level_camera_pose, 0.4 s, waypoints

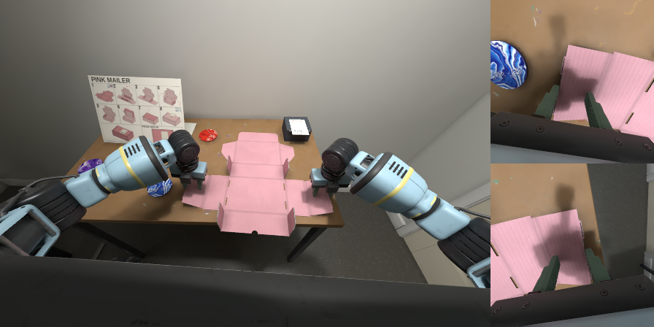R 284 550 321, 12 99 -1, 99 -12 -7, 46. L -199 549 355, -11 99 0, 99 11 -7, 46. Base. Camera 1371, 0 76 64, 100 0 0
R571638330512599499599488493046 L450637339489599500599511493046 B500500500

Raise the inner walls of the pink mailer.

R575643330484599501598516494046 L447643339517599498598483493046
